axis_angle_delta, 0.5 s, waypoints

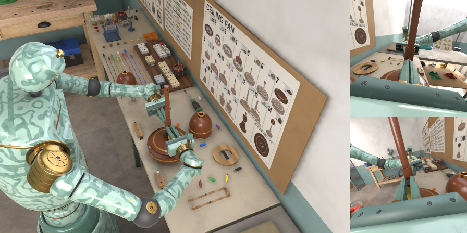R 524 -19 165, -5 100 2, 100 5 -1, 10. L 524 47 159, -1 -100 0, -100 1 -9, 2. Base. Camera 212 -854 1103, 27 67 -70, 93 -38 -1

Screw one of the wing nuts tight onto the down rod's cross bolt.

right position: -0.1 0.0 0.0; rotation: -0.36 0.33 0.87 0.3; gripper: 0.0
left position: 0.1 0.0 0.0; rotation: -0.03 -1.00 0.00 22.8; gripper: 0.1
base: 0.0 0.0 0.0
